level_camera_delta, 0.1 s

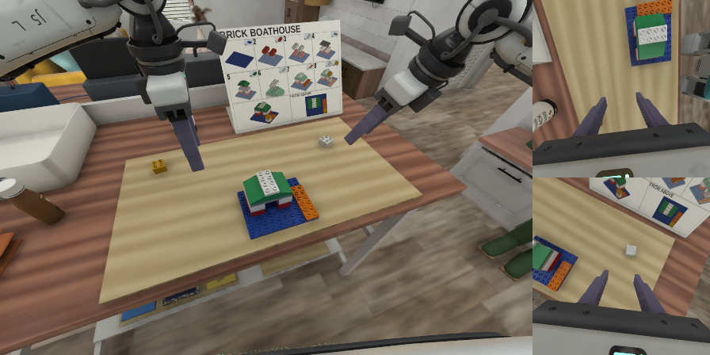R 228 284 398, -23 93 30, 79 0 62, 60. L -151 276 316, 0 100 0, 32 0 -95, 69. Base. Camera 404, 0 75 66, 100 0 0

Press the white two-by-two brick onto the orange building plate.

R495502510500500500492 L451503510500500501500 B500500500
